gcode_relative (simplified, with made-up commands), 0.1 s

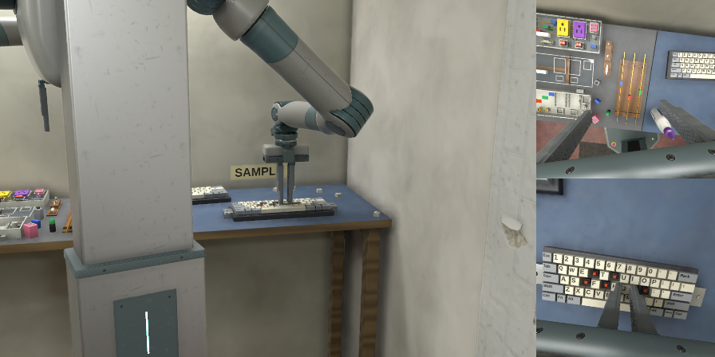R 343 -575 842, 0 0 -100, -26 -97 0, 16. L 568 -18 1073, 0 0 -100, 0 -100 0, 128. Base. Camera -1197 267 1334, 87 -44 -24, -45 -89 0

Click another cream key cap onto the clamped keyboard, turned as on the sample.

T1 G91 G1 X0.1 Y-0.2 Z-0.3 A0.1 B0.1 C0.0 S25.6
